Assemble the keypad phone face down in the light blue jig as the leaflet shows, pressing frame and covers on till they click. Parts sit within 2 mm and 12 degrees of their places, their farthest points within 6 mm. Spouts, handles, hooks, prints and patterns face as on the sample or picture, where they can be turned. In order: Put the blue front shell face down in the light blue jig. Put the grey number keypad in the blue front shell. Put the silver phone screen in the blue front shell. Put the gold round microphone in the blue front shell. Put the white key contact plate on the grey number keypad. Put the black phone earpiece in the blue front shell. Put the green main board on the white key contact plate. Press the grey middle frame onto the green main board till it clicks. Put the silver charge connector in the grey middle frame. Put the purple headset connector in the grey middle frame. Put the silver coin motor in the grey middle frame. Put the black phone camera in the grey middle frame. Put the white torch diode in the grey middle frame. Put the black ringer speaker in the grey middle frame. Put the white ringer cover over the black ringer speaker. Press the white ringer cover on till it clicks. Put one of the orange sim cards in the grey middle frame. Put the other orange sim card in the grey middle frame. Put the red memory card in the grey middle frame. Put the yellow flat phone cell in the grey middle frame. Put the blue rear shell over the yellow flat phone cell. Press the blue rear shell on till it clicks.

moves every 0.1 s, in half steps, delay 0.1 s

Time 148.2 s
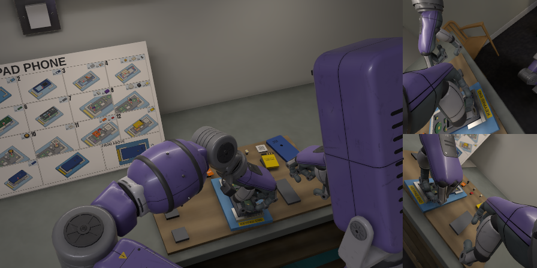C539 R558678419501600500436500576023t517520607i517573608m506543574r490540566e647630421 L527684407495600499405495469000t518463606i519446608m507456571r490460563e453638351

hold
L500502500
L500504500
L500504500
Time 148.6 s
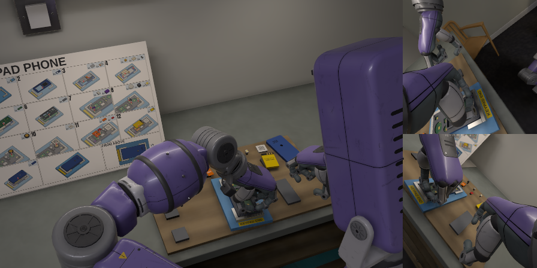C539 R558678419501600500436501576023t517520607i517573608m506543574r490540566e647630421 L527684407495600499405495469000t518463606i519446608m507456571r490460563e453638351

hold
hold
Li500501500m500500499
Lt500499500m500500499
Lt500501500i500499500m500500501
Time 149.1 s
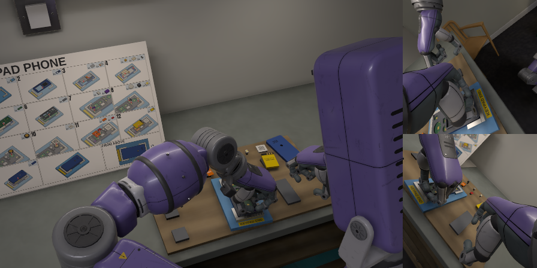C539 R558678419501600500436501576023t517520607i517573608m506543574r490540566e647630421 L527684407495600499405495469000t518463606i519446608m507456571r490460563e453638351

Lm500500501
hold
Li500497500m500500501r500500501
Lt500499500m500500502r500500502
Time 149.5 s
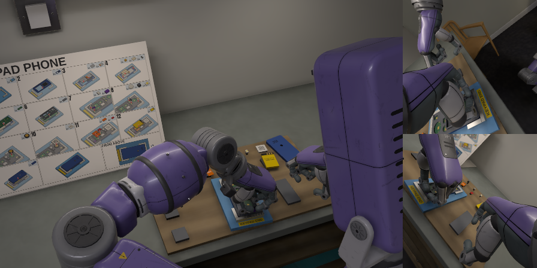C539 R558678419501600500436501576023t517520607i517573608m506543574r490540566e647630421 L527684407495600499405495469000t518464606i519444608m507456572r490460563e453638351

R498500501t500503500i500497500 L500498500r500500503
R493498506500498500500t501509500i501492500 L500490500m500500502
R485498514501496502500t501512500i501488500 L500482500500498500500
R471496529501492502500t501510500i501495500 L493476498500492500500
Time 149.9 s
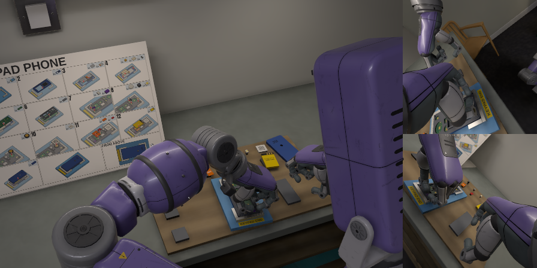C539 R556678421500600500435500576012t517527607i517566608m506543574r490540566e646631422 L527682407495600499405495469000t518463606i519442608m507456574r490460566e454638351

R455496546500488500500i500495500 L481476497500484500500
R438496561500484500500t499496499i500497499 L459482493499470498500
R428498570500482500500t500503496i502489495m500500498r500500498e448502523 L439488488499454498500e473490426
R425500575500480500500t500498500i500498500m500501500r500500501e444502522 L419494485501438498500e470490407
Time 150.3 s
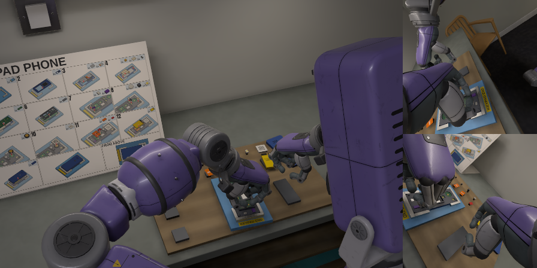C539 R544677432500600499427501568005t517531606i518559606m506543574r490540565e638631426 L519678406496600498414496449000t518463606i519442608m507456574r490460566e450636342

R423500575502480501500t501502501m500500501r500500501e439506521 L408496484503428497500
R423502575502480501500t501500501i500501502m500500501r500500501e437510519 L403500481503424497500
R425504575501480502500t501510496i502492496m500500498r500500498e432508517 L402502482502424499500
R435510566501484502500t500502499i500499499m499500500r500499500 L415502484502434499500
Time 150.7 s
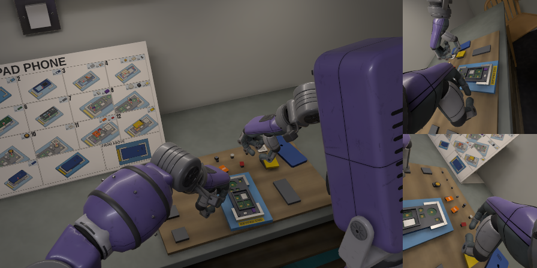C539 R527678450500600499417501555000t518537604i520554605m506544573r490540565e624633430 L497678402499600499458499409000t518463606i519442608m507456574r490460566e445636321

R446516554502488501500t499499501i499504501m500500501r500500501 L432502488502444499500
R463522537502490501500r500500501 L454502492502462499500
R477526523 L471502493500476500500
R491524511500498500500
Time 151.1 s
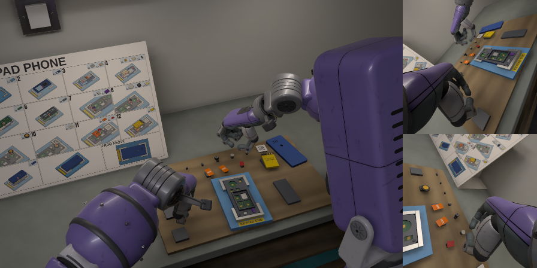C539 R519683457500600500413500550003t517534606i518560607m506544575r490540566e615636432 L488679400500600500483500401000t518463606i519442608m507456574r490460566e445639312

R497520503 L496500499
L500500500501500502500
L500500500
hold
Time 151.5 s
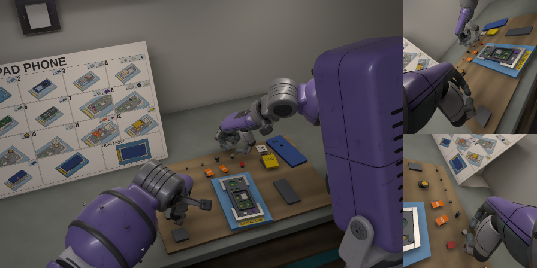C539 R519685457500600500413500550003t517534606i518560607m506544575r490540566e614638432 L488679400500600500483500401000t518463606i519442608m507456574r490460566e445639312

hold
R496504495
R495508491
R495508489
R496506493
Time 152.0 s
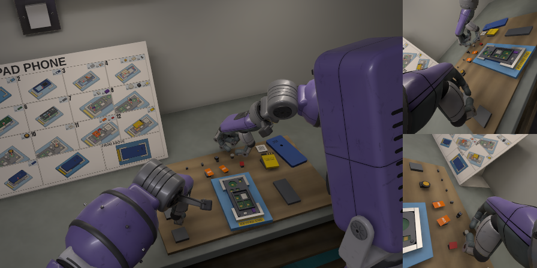C539 R518686456500600500413500550003t517534606i518560607m506544575r490540566e614638432 L488679400500600500483500401000t518463606i519442608m507456574r490460566e445639312

R497506497
hold
R500502500
Rt500503500i500498500
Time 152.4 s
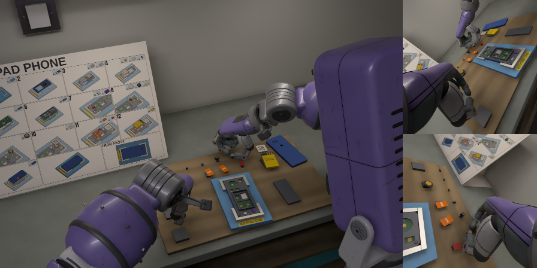C539 R518687456500600500413500550003t517534606i518560607m506544575r490540566e613639432 L488679400500600500483500401000t518463606i519442608m507456574r490460566e445639312

Rt500505500i500496500
Ri500496500
Ri500495500
Rt500497500i500499500
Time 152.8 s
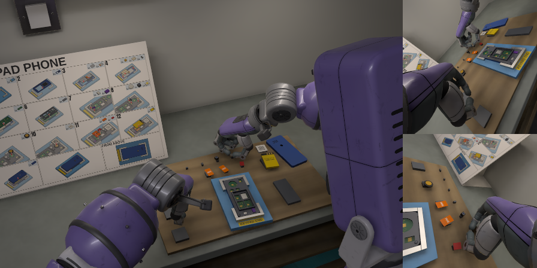C539 R518687456500600500413500550000t517537607i518557608m506543575r490540566e613639432 L488679400500600500483500401000t518463606i519442608m507456574r490460566e445639312

Rt500498499i500499499m500500498r500500499
Rt500501499i500498499m500500497r500500498
Rt500501499r500500497
Rm500500498
hold
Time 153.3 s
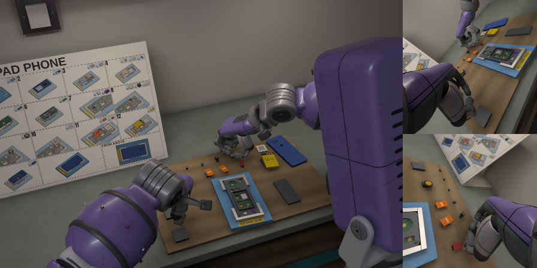C539 R518687456500600500413500550000t517536606i519556608m507544572r490540564e613639432 L488679400500600500483500401000t518463606i519442608m507456574r490460566e445639312

Rt500502499m500500499
hold
R500498500
R500494500
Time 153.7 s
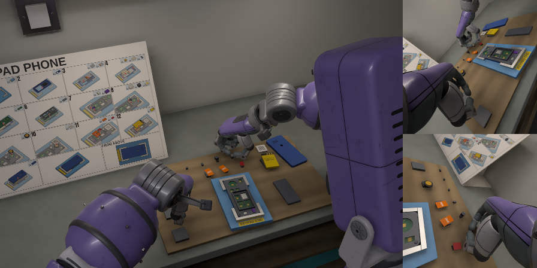C539 R518687456500600500413500550000t517536606i519556608m507544571r490540563e613639432 L488679400500600500483500401000t518463606i519442608m507456574r490460566e445639312

R500484500
R499474498500498500500
R499470490500492500500
R498470478500484500500
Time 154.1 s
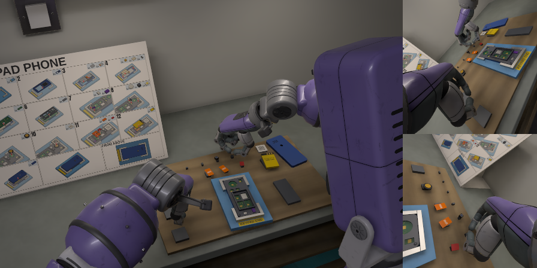C539 R518682455500600500412500548000t517536606i519556608m507544571r490540563e614637432 L488679400500600500483500401000t518463606i519442608m507456574r490460566e445639312

R496476455499470498500e506490498
R494484433499456496500e504494499
R492492411499440496500e498504501
R491498401499432496500e488508501
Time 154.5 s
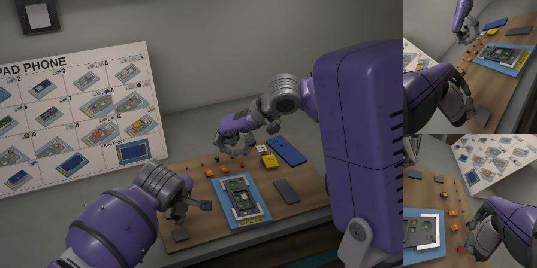C539 R517678444502600500403502525000t517536606i519556608m507544571r490540563e614636432 L488679400499600500483500401000t518463606i519442608m507456574r490460566e445639312

R492506403499434496500
R492510417499444496500
R493514446499462496500
R495516468498478499500
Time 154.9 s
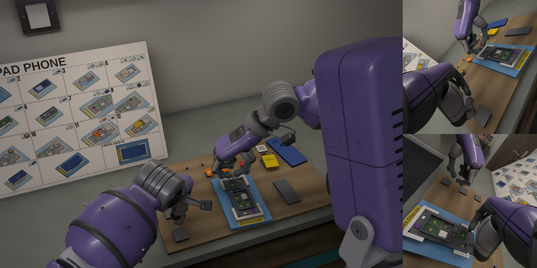C539 R515680424505600502402505479000t517536606i519556608m507544571r490540563e610639432 L488679400500600500483500401000t518463606i519442608m507456574r490460566e445639312

R498516484498490499500
R501512496
hold
R500502500
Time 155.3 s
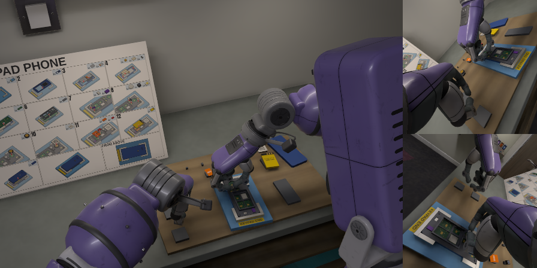C539 R515682422505600501404505474000t517536606i519556608m507544571r490540563e609640432 L488679400500600500483500401000t518463606i519442608m507456574r490460566e445639312

hold
hold
R500504500t501501500r500501499
R500506500
R502506499
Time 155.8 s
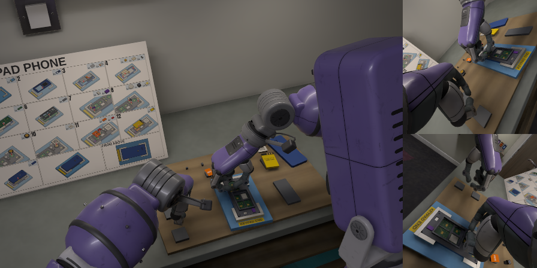C539 R515683422505600501404505474000t518536606i519556608m507544571r490541562e609641432 L488679400500600500483500401000t518463606i519442608m507456574r490460566e445639312

R502504501
Ri500498499
R500502500
hold
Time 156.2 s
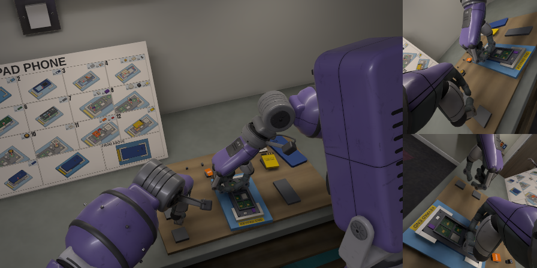C539 R516684422505600501403505474000t518535606i519555608m507544571r490541562e609641432 L488679400500600500483500401000t518463606i519442608m507456574r490460566e445639312

hold
R499500502
R497500503
R498500501
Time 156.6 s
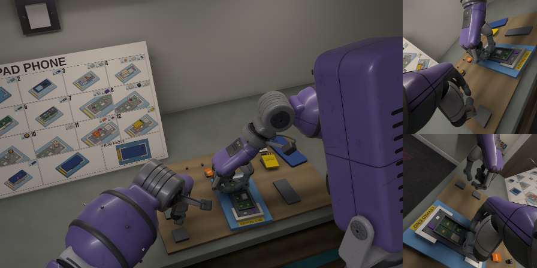C539 R515684423505600501403505474000t518535606i519555608m507544571r490541562e609641432 L488679400500600500483500401000t518463606i519442608m507456574r490460566e445639312

R501500498
hold
hold
hold
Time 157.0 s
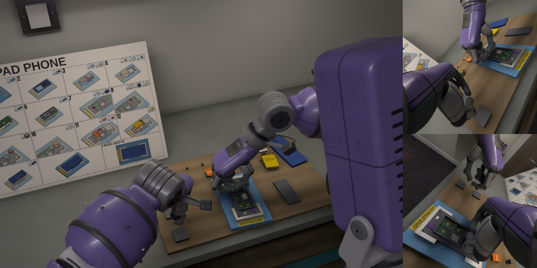C539 R515684422505600501403505474000t518535606i519555608m507544571r490541562e609641432 L488679400500600500483500401000t518463606i519442608m507456574r490460566e445639312

R499498502
R499498504
R501500502
R501502498
hold
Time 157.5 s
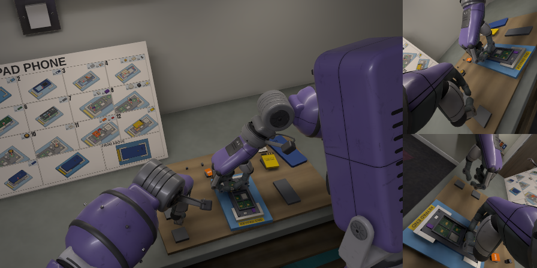C539 R515684423505600501403505474000t518535606i519555608m507544571r490541562e609641432 L488679400500600500483500401000t518463606i519442608m507456574r490460566e445639312

R499500498
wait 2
R502500501
hold
R500500500
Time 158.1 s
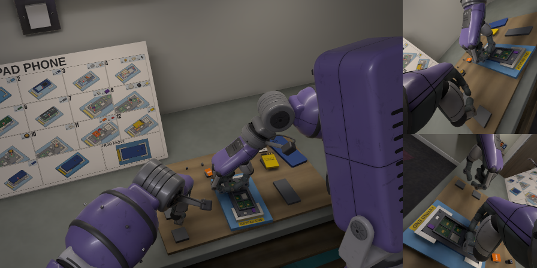C539 R516684423505600501403505474000t518535606i519555608m507544571r490541562e609641432 L488679400500600500483500401000t518463606i519442608m507456574r490460566e445639312

R498500499
hold
hold
hold
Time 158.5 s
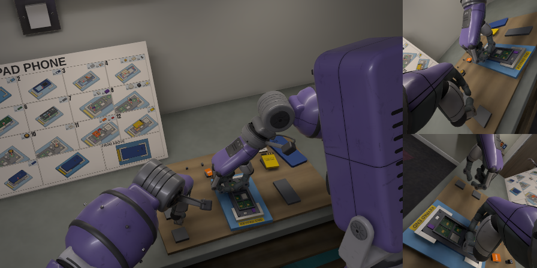C539 R515684422505600501403505474000t518535606i519555608m507544571r490541562e609641432 L488679400500600500483500401000t518463606i519442608m507456574r490460566e445639312

Ri500499500
Rt500501500i500499500
Rt500499500i500501500
Rt500498500i500502500
hold
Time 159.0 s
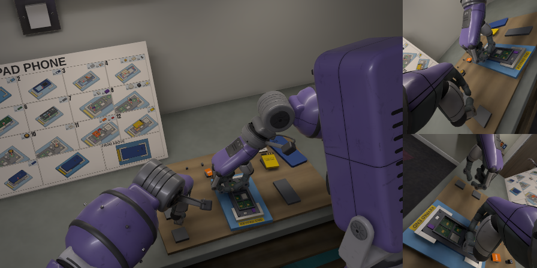C539 R515684422505600501403505474000t518535606i519556608m507544571r490541562e609641432 L488679400500600500483500401000t518463606i519442608m507456574r490460566e445639312

Rt500499500i500503500m500500502r500500502
Rt500501500r500499503
Rm500500502r500499503
Rm500500502
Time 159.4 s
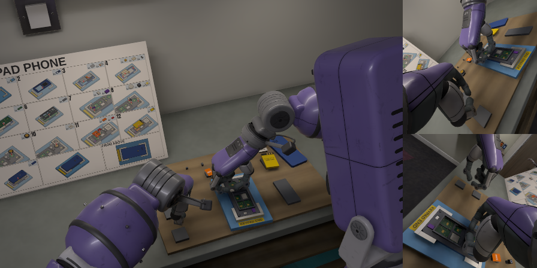C539 R515684422505600501403505474001t518535606i519559608m507543573r490540565e609641432 L488679400500600500483500401000t518463606i519442608m507456574r490460566e445639312

Rr500500501
Rr500500501
R500494500
R500486500
R497482505500498500500e498486499
R495480514501494502500
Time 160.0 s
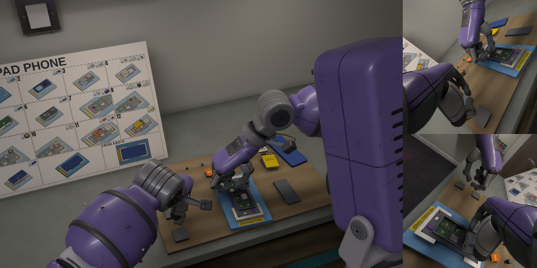C539 R515681423505600501404505474001t518535606i519559608m507543574r490540566e609640432 L488679400500600500483500401000t518463606i519442608m507456574r490460566e445639312

R490482532501486502500
R484486554501478502500
R477494575499472502500
R472500587499466502500
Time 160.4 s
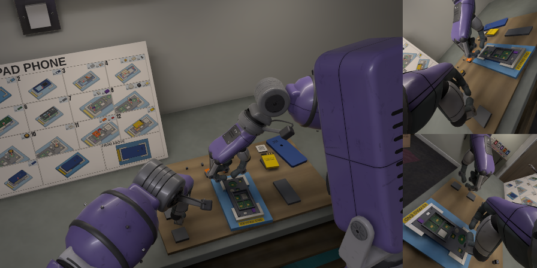C539 R512678434503600501408503460001t518535606i519559608m507543574r490540566e602642432 L488679400499600500483500401000t518463606i519442608m507456574r490460566e445639312

R473502588499464504500
R474506580499468504500
R479510568501474502500
R486516547501482502500
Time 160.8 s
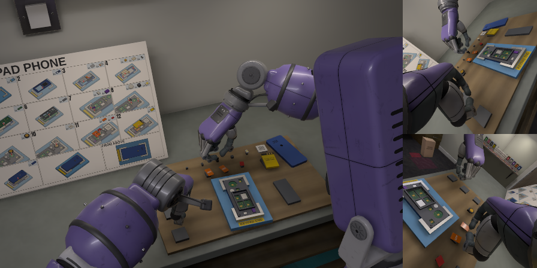C539 R507679449500600500419500442001t518535606i519559608m507543574r490540566e583644427 L488679400499600500483500401000t518463606i519442608m507456574r490460566e445639312

R491520529501488502500
R497520518
R498516507
R499510502
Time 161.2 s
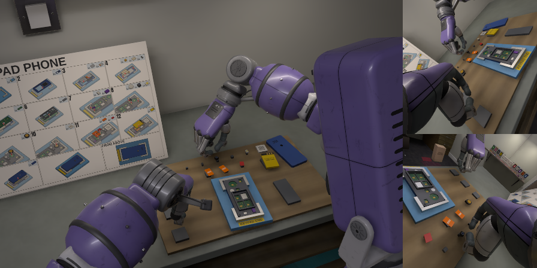C539 R506683454499600500424499435001t518535606i519559608m507543574r490540566e575644424 L488679400499600500483500401000t518463606i519442608m507456574r490460566e445639312

hold
hold
hold
R505502496
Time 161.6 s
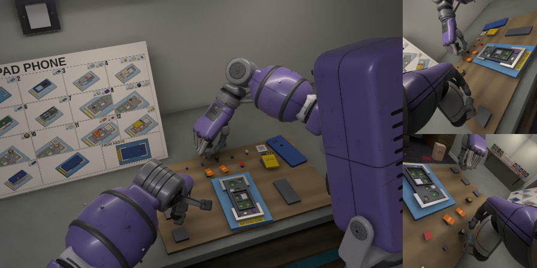C539 R505684454500600500423500436001t518535606i519559608m507543574r490540566e575644424 L488679400500600500483500401000t518463606i519442608m507456574r490460566e445639312

R510506491500502500500
R510510491
R507508494500502500500e522500511
R501506496
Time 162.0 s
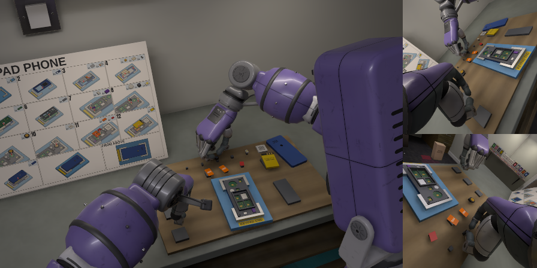C539 R507685453500600500423500437001t518535606i519559608m507543574r490540566e581646427 L488679400500600500483500401000t518463606i519442608m507456574r490460566e445639312

R500504500
hold
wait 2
Rt500504500i500495500
hold
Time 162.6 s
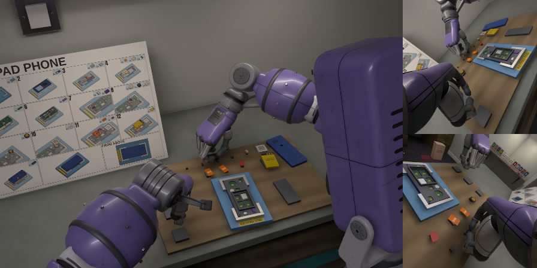C539 R507686453500600500423500437001t518535606i519559608m507543574r490540566e581646427 L488679400500600500483500401000t518463606i519442608m507456574r490460566e445639312

Ri500495500
Rt500499499i500499499
Ri500498498m500500499r500500499
Rm500500498r500500498
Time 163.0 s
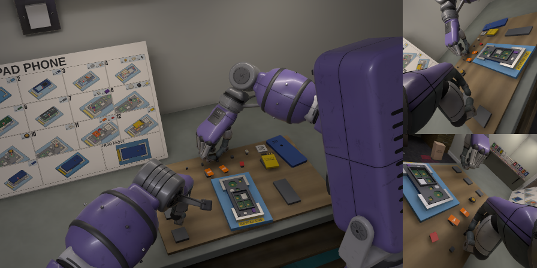C539 R507686453500600500423500437000t518537606i519556608m507543574r490540566e581646427 L488679400500600500483500401000t518463606i519442608m507456574r490460566e445639312

Rt500502499m500500497r500500497
Ri500499500
Rt500502500
hold
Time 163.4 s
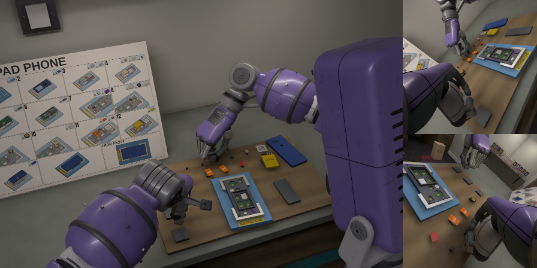C539 R507686453500600500423500437000t518536606i519555608m507543571r490540563e581646427 L488679400500600500483500401000t518463606i519442608m507456574r490460566e445639312

Rr500501499
R500500500m500500499
R500498500
R500490500
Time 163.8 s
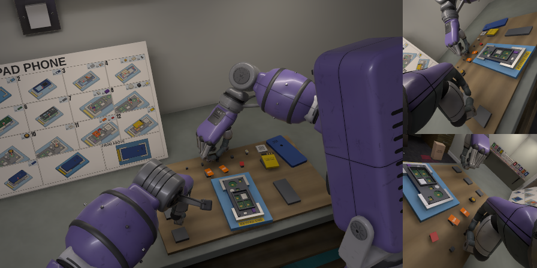C539 R507686453500600500423500437000t518537606i519555608m507544571r490541562e581646427 L488679400500600500483500401000t518463606i519442608m507456574r490460566e445639312

R500480500
R503474495500502500500
R505470486500506500500
R511474472500516500500
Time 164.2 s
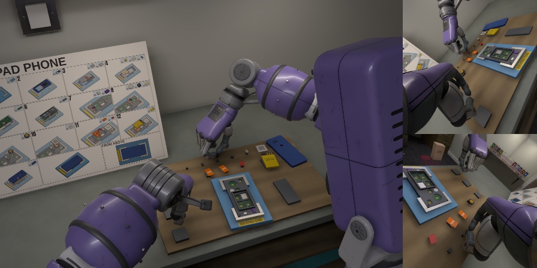C539 R507682452500600500422500438000t518537606i519555608m507543570r490541562e583644427 L488679400500600500483500401000t518463606i519442608m507456574r490460566e445639312

R520482453500526500500
R529490434500534500500
R535496418500542500500e606488516
R536502413498544501500e593478507
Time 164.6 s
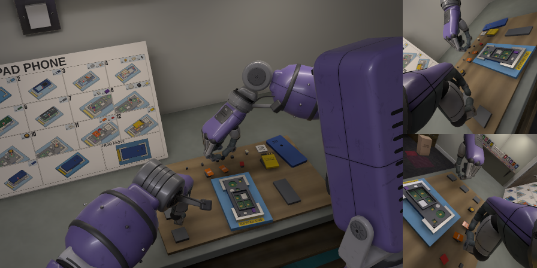C539 R512678441500600501411501455000t518537606i519555608m507543570r490541562e603643432 L488679400500600500483500401000t518463606i519442608m507456574r490460566e445639312

R533506418496540501500 L500500500
R526510435498530501500
R515512458498520501500
R508514477498512501500
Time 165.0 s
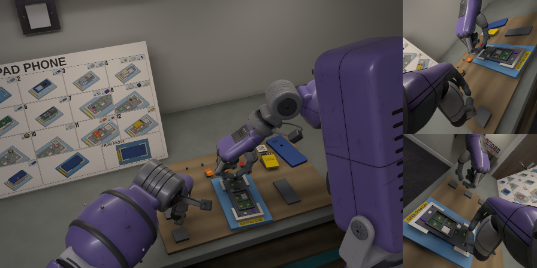C539 R518680425500600501402500481000t518537606i519555608m507543570r490541562e615640432 L488679400500600500483500401000t518463606i519442608m507456574r490460566e445639312

R504512491
R501508498
hold
hold
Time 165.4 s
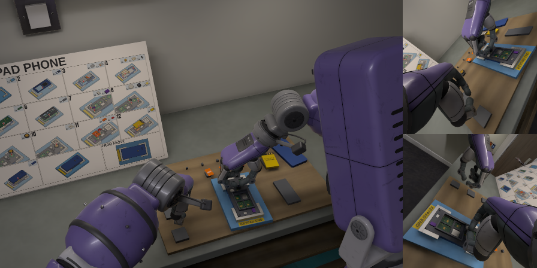C539 R519682424500600500401500483000t518537606i519555608m507543570r490541562e616640432 L488679400500600500483500401000t518463606i519442608m507456574r490460566e445639312

R500504500500498500500
R500506500
R500506500500498500500
R501504502
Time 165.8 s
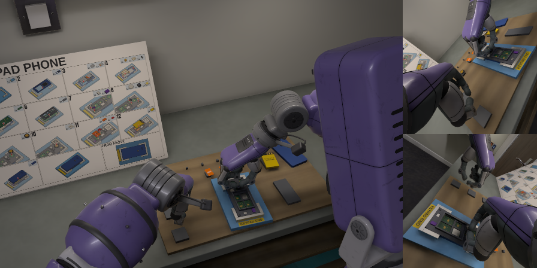C539 R519682424500600500402500482000t518537606i519555608m507543570r490541562e616641432 L488679400500600500483500401000t518463606i519442608m507456574r490460566e445639312

hold
hold
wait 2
R502502499
R500502500
